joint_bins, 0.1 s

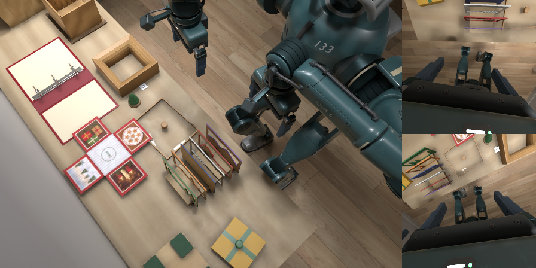R joints 130 23 -98 85 -54 102 -117, 425 -82 319, 0 0 -100, 0 -100 0, 110. L joints 132 40 -94 115 128 -97 75, 327 133 278, 0 0 -100, 0 -100 0, 110. Torso joints 346. Base. Camera 641 390 993, -19 -36 -91, -88 48 -1

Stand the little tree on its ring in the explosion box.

128 128 128 128 128 128 127 255 128 127 128 127 128 128 128 255 128 130 126 128
